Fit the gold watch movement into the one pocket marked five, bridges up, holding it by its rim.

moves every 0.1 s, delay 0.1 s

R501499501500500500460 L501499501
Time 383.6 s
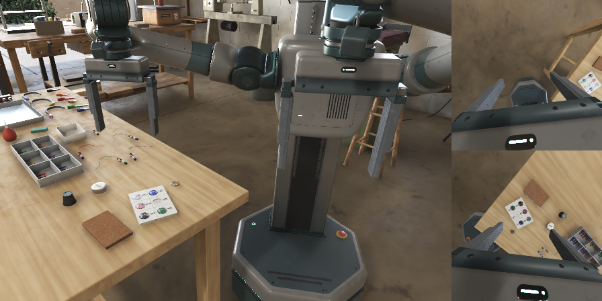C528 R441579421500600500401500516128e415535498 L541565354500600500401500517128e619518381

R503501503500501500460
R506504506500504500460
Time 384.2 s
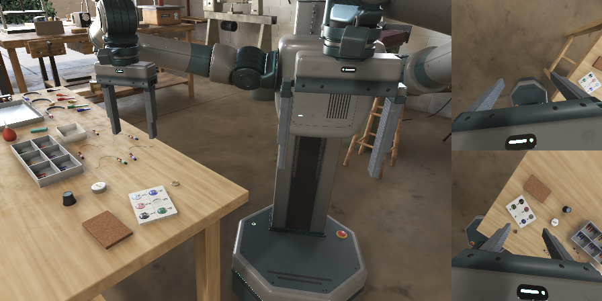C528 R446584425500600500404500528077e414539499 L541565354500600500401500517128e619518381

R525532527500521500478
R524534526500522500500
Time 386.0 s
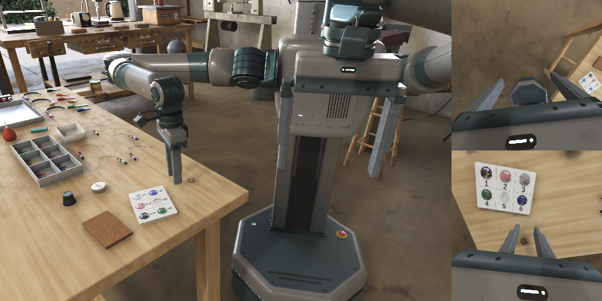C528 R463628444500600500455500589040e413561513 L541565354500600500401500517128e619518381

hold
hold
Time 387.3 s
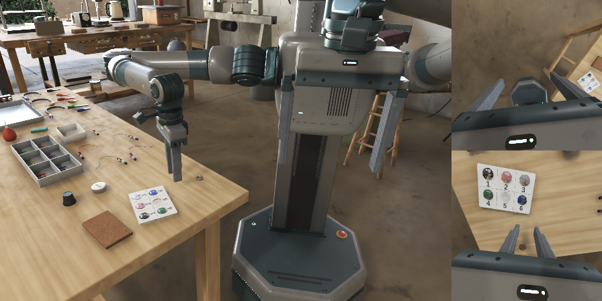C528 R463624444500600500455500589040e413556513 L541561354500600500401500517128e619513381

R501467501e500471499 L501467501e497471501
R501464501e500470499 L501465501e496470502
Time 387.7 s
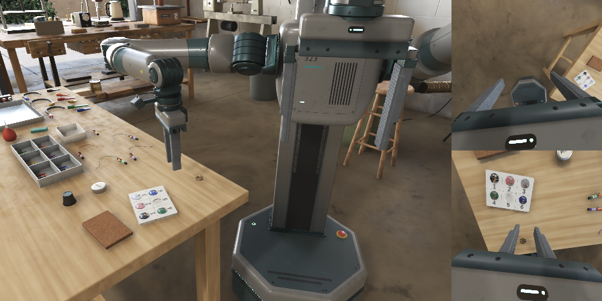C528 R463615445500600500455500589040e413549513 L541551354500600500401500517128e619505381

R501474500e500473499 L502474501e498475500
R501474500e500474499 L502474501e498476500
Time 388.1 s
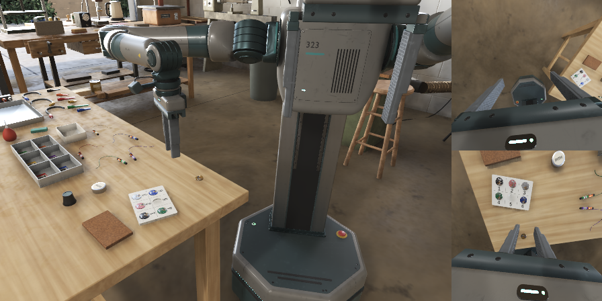C528 R463604444500600500455500589040e413537513 L541540354500600500401500517128e619493381

R501474501e500474499 L501475501e498476500
R501473501e500474499 L501473501e498475500
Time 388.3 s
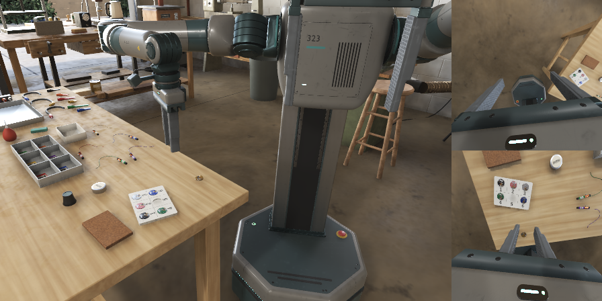C528 R463600444500600500455500589040e413533513 L541536354500600500401500517128e619489381

R501473501e500473499 L501473501e498475500
R501472501e500472499 L501472501e498474500
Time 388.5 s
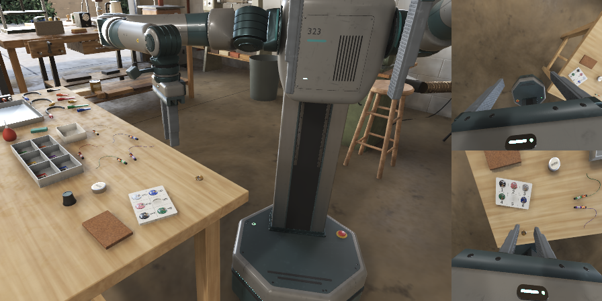C528 R463595444500600500455500589040e413528513 L541531354500600500401500517128e619484381

R501471501e500471499 L502472501e498474500
R501472500e500472499 L502472501e498474500
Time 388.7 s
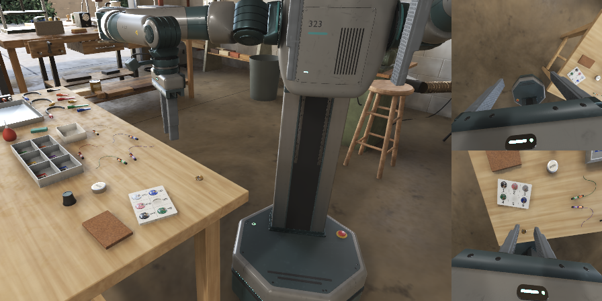C528 R463590445500600501455500589040e413523513 L541527354500600500401500517128e619479381

R501472500e500472499 L502472501e498474500
R501472501e500472499 L501472501e497474500
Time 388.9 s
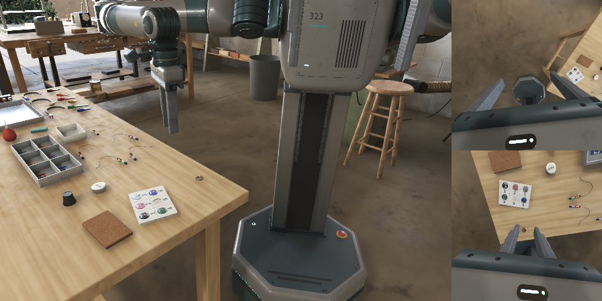C528 R463586444500600500455500589040e413519513 L541522354500600500401500517128e619475381

R501471501e500471499 L501471501e497474500
R501471501e500471499 L501471501e497474500
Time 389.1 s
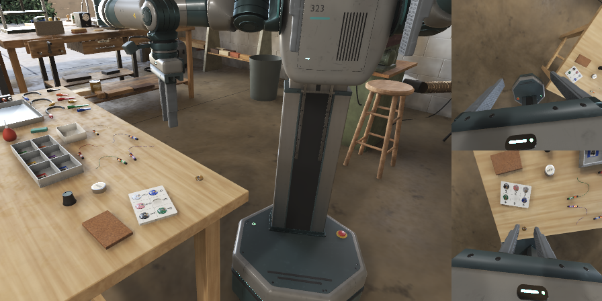C528 R463581444500600500455500589040e413514513 L541517354500600500401500517128e619470381

R502473501e500471499 L501473502e498474500
R502478501e500472499 L502478502e499477499
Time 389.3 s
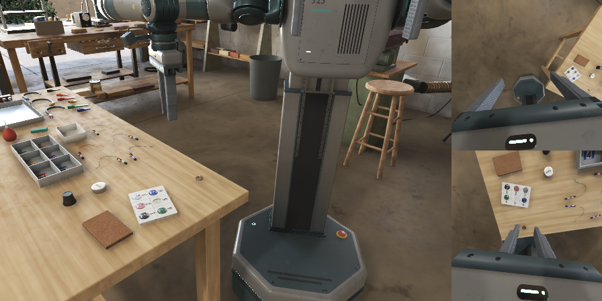C528 R463577444500600500455500589040e413511513 L541513354500600500401500517128e619467381

R501484501e500479499 L502484501e499483499
R501490501e500488499 Le498491499
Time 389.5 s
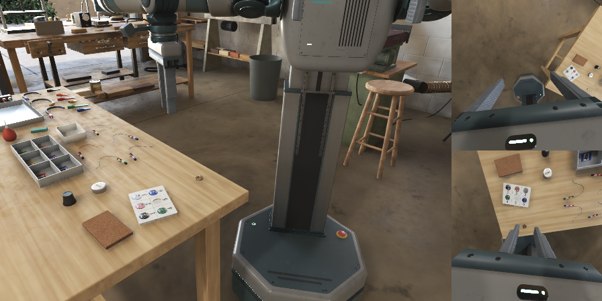C528 R463573444500600500455500589040e413506513 L541509354500600500401500517128e619463381

hold
L501498501
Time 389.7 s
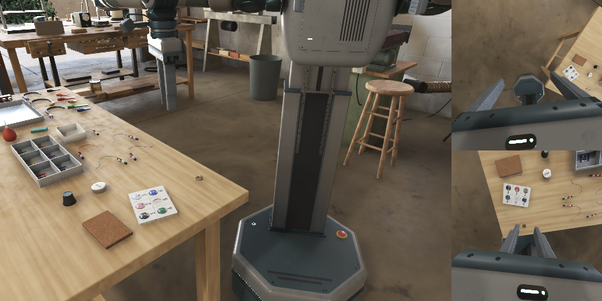C528 R463571444500600500455500589040e413504513 L541507354500600500401500517128e619460381

hold
hold
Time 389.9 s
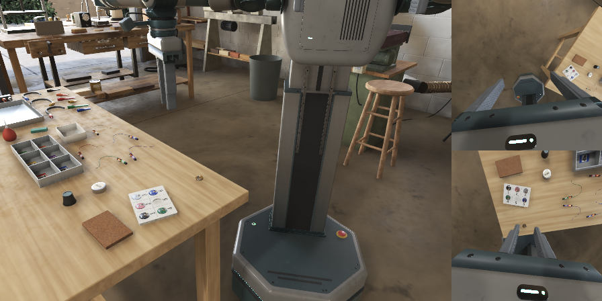C528 R463571444500600500455500589040e413504513 L541508354500600500401500517128e619460381

hold
R501500501
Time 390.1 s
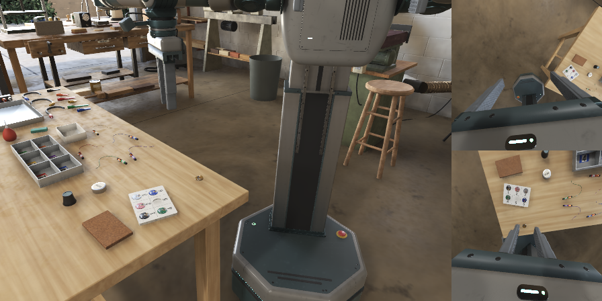C528 R463571444500600500455500589040e413504513 L541507354500600500401500517128e619460381

R501505500
R501513500
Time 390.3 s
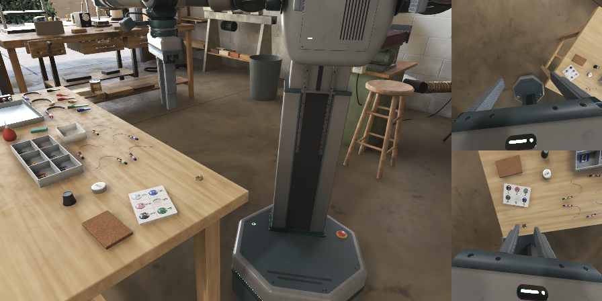C528 R463571444500600500455500589040e413504513 L541507354500600500401500517128e619460381

R501526500
R502538501
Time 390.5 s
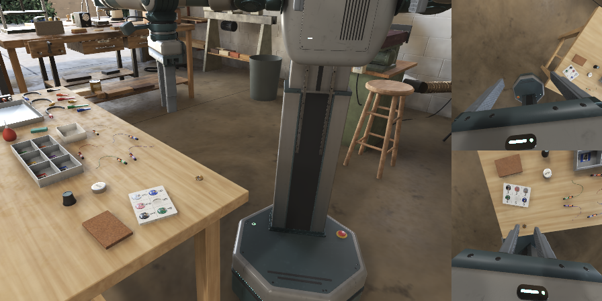C528 R463574444500600500455500589040e413504512 L541507354500600500401500517128e619460381

R504548502
R507553504
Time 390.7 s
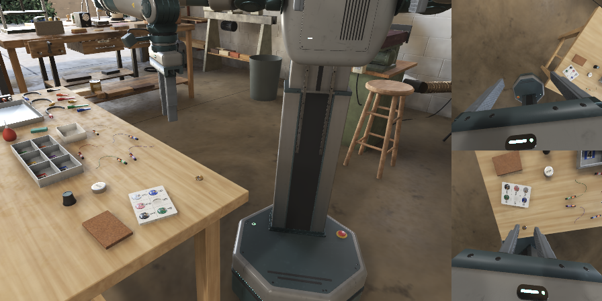C528 R464583444500600501455499589040e413503511 L541507354500600500401500517128e619460381

R511554505
R514554507
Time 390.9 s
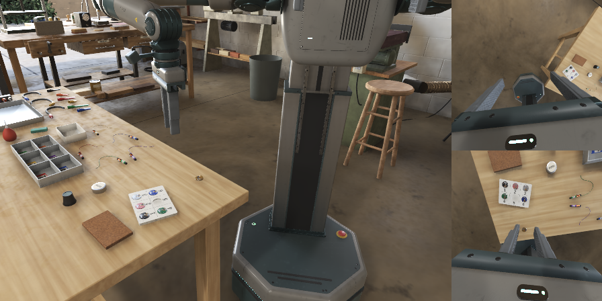C528 R465593445500600501455499589040e413503507 L541507354500600500401500517128e619460381

R518552509
R522551511
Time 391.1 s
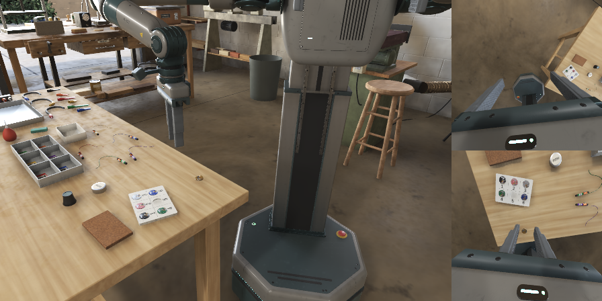C528 R468603446500600501455499589040e412503501 L541507354500600500401500517128e619460381

R525548513
R528546513
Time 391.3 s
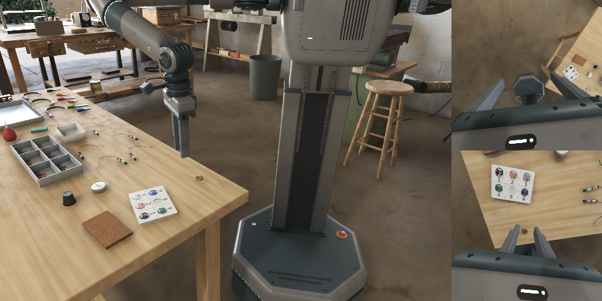C528 R471610448500600501455499589040e412503497 L541507354500600500401500517128e619460381

R526542513
R523536512e507528470
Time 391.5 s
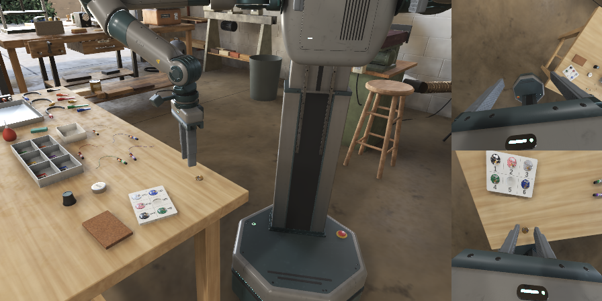C528 R475618450500600501455499589040e413505488 L541507354500600500401500517128e619460381

R516527509e505525484
R511518506e502520496
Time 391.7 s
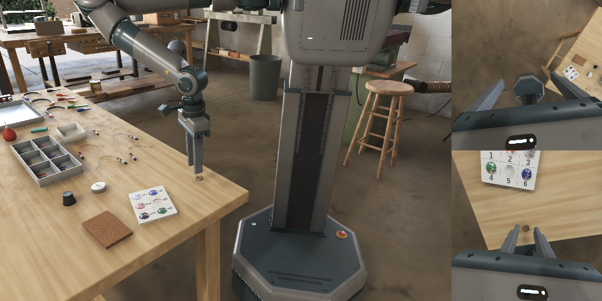C528 R480626452500600501455499589040e414512480 L541507354500600500401500517128e619460381

R505509503e501509498
hold
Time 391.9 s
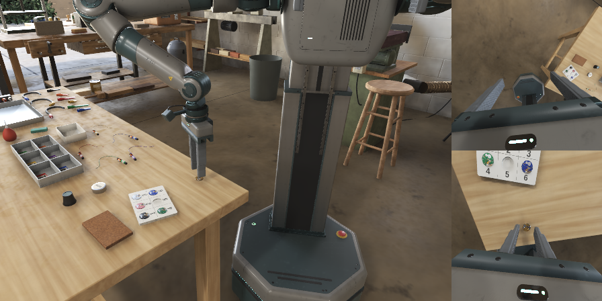C528 R481628453500600501455499589040e415515480 L541507354500600500401500517128e619460381

hold
hold
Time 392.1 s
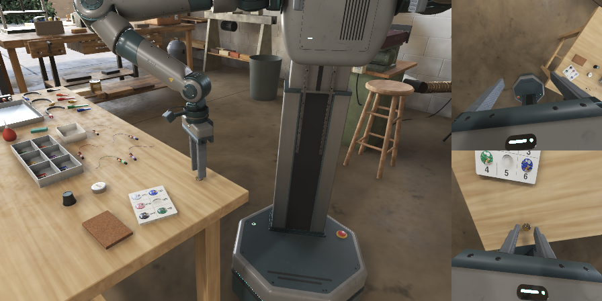C528 R481628453500600500455500589040e415515480 L541507354500600500401500517128e619460381

hold
hold
R501498501
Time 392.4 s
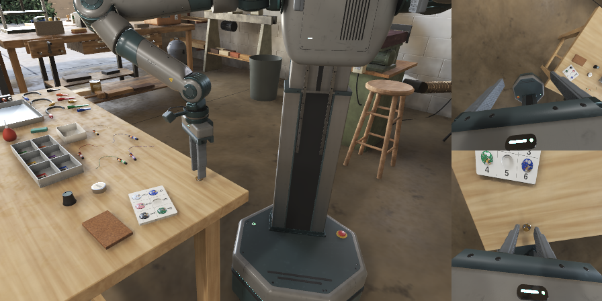C528 R481628453500600500455500589040e415515480 L541507354500600500401500516128e619460381

hold
hold
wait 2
